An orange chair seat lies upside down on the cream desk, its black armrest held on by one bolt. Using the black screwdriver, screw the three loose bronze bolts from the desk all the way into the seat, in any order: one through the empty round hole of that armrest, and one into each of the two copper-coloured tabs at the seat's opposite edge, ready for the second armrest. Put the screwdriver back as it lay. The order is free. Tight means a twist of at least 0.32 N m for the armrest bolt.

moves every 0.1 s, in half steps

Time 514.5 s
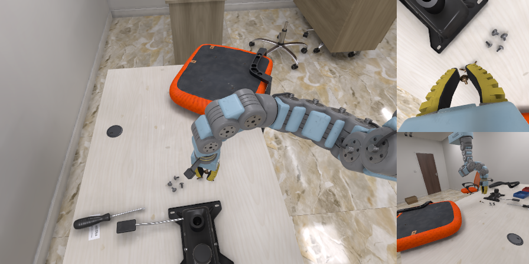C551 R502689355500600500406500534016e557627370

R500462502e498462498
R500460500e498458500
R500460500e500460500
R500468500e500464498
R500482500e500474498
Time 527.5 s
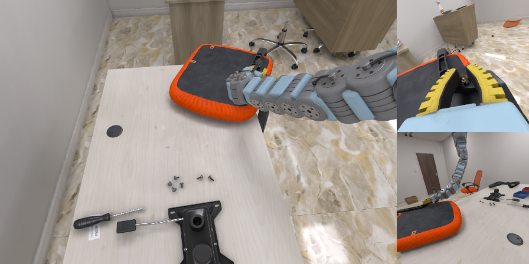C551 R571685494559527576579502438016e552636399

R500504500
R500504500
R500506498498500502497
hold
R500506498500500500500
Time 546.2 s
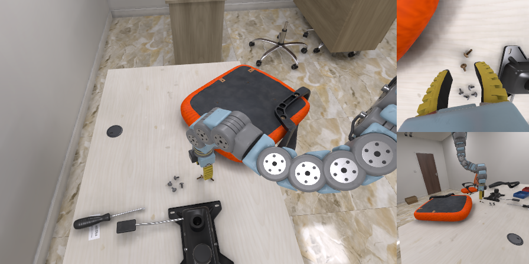C551 R501698366501600501538500407051e542627328

R502510504
hold
R500502502500500500500
hold
R500502502500500500476
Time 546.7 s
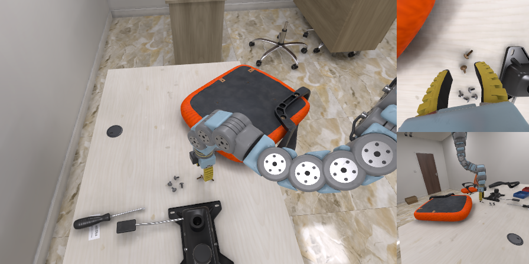C551 R501701366500600500538500408051e543628328

R496518498500502500500
R491538495500506500500
R494544499
R498540500
R500526502
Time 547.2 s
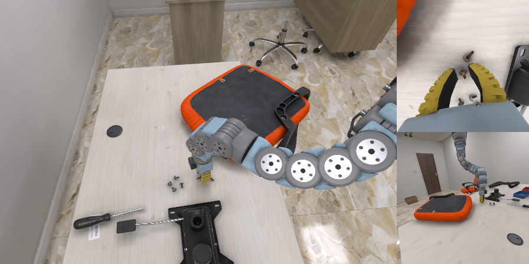C551 R500710366501600500536500407028e543632331

R504516502
R512508503
R517502506
R515502504
R508502503
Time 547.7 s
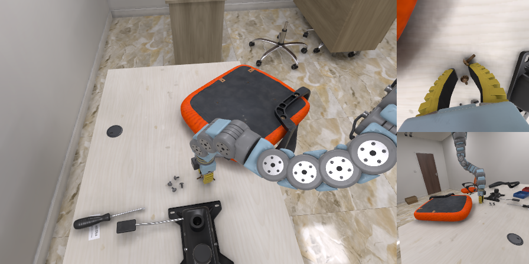C551 R502712367499600500536500407028e545633331

R500504500
R494504497
R492504497
R494504497
hold
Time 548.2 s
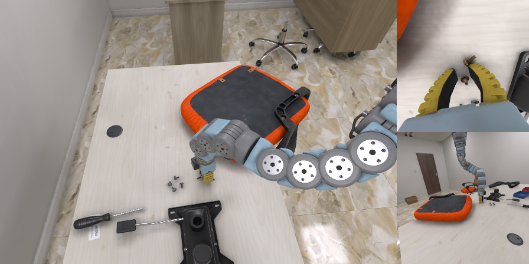C551 R502712367500600500536500407027e544633331

hold
R498502498
R500500500
R498502500
R498504498
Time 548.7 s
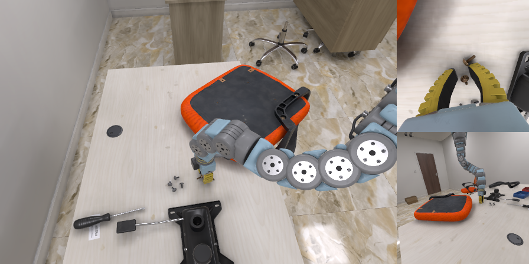C551 R502712367500600500536500407028e544633331

hold
hold
R498504498500502500490
R498504498500502500490
R498504498500500500490
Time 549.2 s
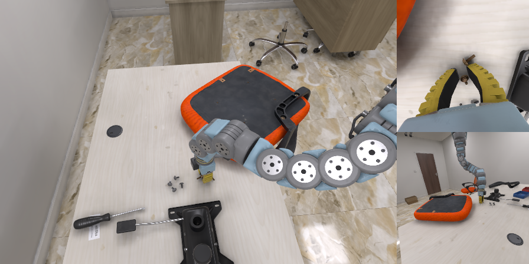C551 R501712367500600500535500406020e544633331

R498504500500500500490
R498504500500500500490
hold
hold
hold
R500496500500500500508
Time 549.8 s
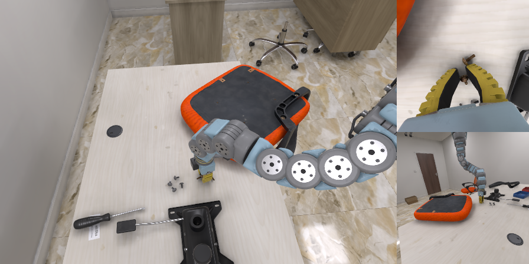C551 R501712367500600500536500407015e544633331

R500486500
R500470500
R500458500
R498454498
R498458498
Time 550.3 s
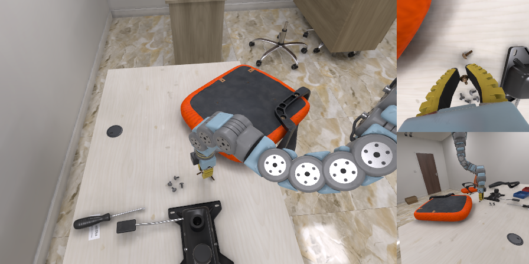C551 R501702366499600500535500406016e544629329

R500474500
hold
R498498500
hold
hold
hold
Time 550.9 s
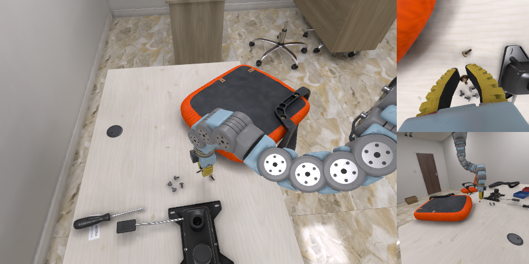C551 R501700366500600500536500407016e543628328

R500466500e493476489
R500434504500504502500
R506434515501518508500
R514450533499530512500
R519466544500542516500e517492506
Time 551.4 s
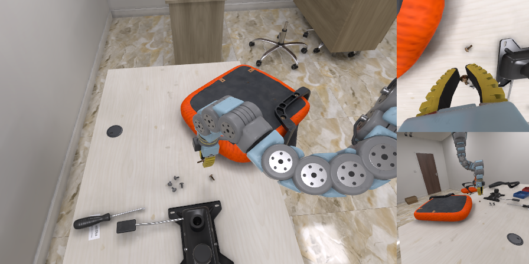C551 R503687370493600500523502403016e543620325

R518476548500548520500e525504507
R520482550501550522500e527502505
R522484552501550524500e531508505
R522484552501550522500e529510505
R522486552501552522500e529514507
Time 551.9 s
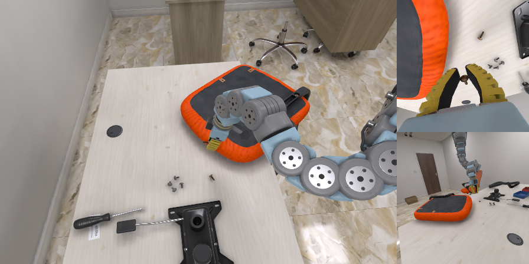C551 R508681382475597506481502402016e550622328

R518486554499552522500e523508507
R522490554498550520500e519506508
R524494554496552519500e517506508
R524496554496552519500e517512510
R523496556496552519500e514512513
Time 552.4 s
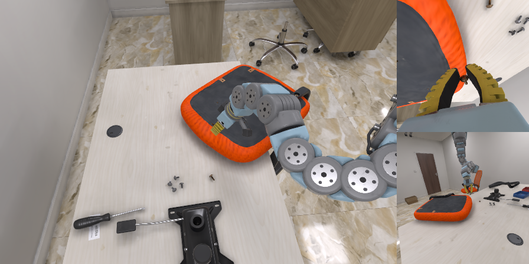C551 R515678399463590521433489426016e555624331

R523498556494552519500e512510515
R523498556494550519500e508508517
R524498556492550517500e506508521
R524500556490552517500e503506524
R524500556490550517500e495498525
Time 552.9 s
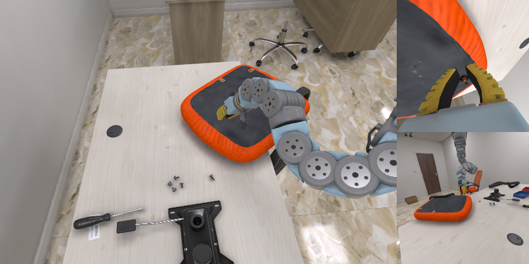C551 R521678415461586533410471468016e557626337

R527500557488550517500e497502530
R527498559488550517500e496502537
R527498559488550517500e499504540
R525498558486550518500e495498541
R525498558486550518500e495500545
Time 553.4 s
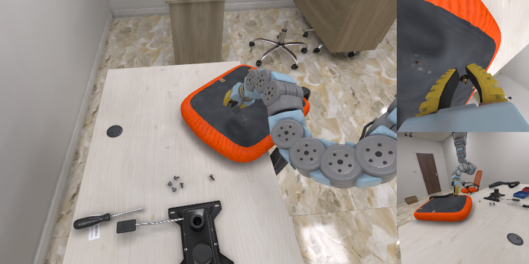C551 R529678431465584541412455518016e555627348

R525496560486550520500e499502546
R529496559488548519500
R529496559488548521500e499494546
R527496557486548522500e505498548
R527494559488548521500e503494548
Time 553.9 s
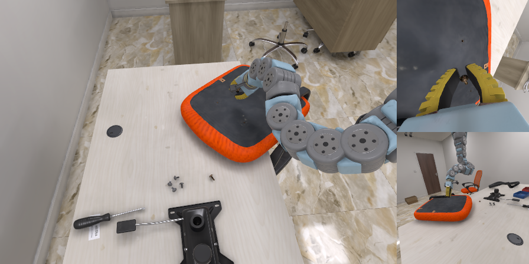C551 R535677446469584545438446557016e555626361

R527492561489548525500e508494549
R527492563489546527500e514498551
R527492563491544529500e516498551
R527488563492544533500e522500548
R527490561492542535500e528506547
